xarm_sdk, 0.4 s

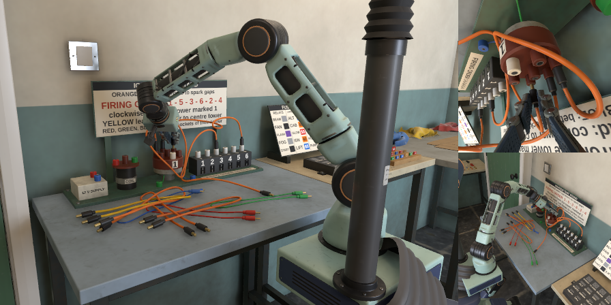R 681 113 148, 63 -54 -56, 65 76 0, 13. Base. Camera -398 655 387, 79 -57 -23, -58 -81 2
arm.set_servo_cartesian([681.2, 112.8, 148.0, 179.9, 56.0, 139.1])
arm.set_gripper_position(82)
base.move(0.0, 0.0, 0.0)

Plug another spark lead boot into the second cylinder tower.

arm.set_servo_cartesian([679.1, 111.7, 141.6, 179.4, 55.8, 139.0])
arm.set_gripper_position(0)
base.move(0.1, 0.0, 0.0)
